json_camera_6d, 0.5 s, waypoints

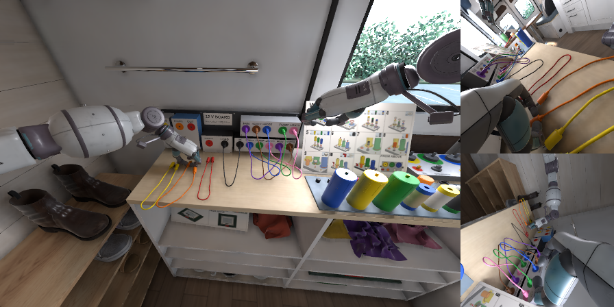R 279 -94 480, 6 26 96, -100 -4 7, 14, tips 24 34 133, 26 82 136, 9 54 93. L -181 54 707, 3 70 71, -99 -7 12, 3, tips 24 -38 133, 28 -67 135, 9 -54 84. Base. Head 0 35. Camera 455, 0 -81 -58
{"right": {"position": [0.279, -0.094, 0.480], "rotation": [-0.057, 0.965, -0.254, -0.996, -0.040, 0.074], "gripper": 0.014, "thumb": [0.024, 0.034, 0.133], "index": [0.026, 0.082, 0.136], "middle": [0.009, 0.054, 0.093]}, "left": {"position": [-0.181, 0.054, 0.707], "rotation": [-0.134, 0.708, -0.694, -0.991, -0.074, 0.115], "gripper": 0.003, "thumb": [0.024, -0.038, 0.133], "index": [0.028, -0.067, 0.135], "middle": [0.009, -0.054, 0.084]}, "base": [0.000, 0.000, 0.000], "head": [-0.002, 0.619]}

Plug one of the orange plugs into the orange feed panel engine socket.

{"right": {"position": [0.279, -0.093, 0.480], "rotation": [-0.057, 0.965, -0.255, -0.996, -0.039, 0.074], "gripper": 0.015, "thumb": [0.024, 0.033, 0.133], "index": [0.026, 0.082, 0.136], "middle": [0.009, 0.054, 0.093]}, "left": {"position": [-0.183, 0.057, 0.710], "rotation": [-0.137, 0.708, -0.693, -0.990, -0.074, 0.120], "gripper": 0.000, "thumb": [0.024, -0.041, 0.131], "index": [0.029, -0.062, 0.133], "middle": [0.009, -0.056, 0.079]}, "base": [0.000, 0.000, 0.001], "head": [0.005, 0.623]}
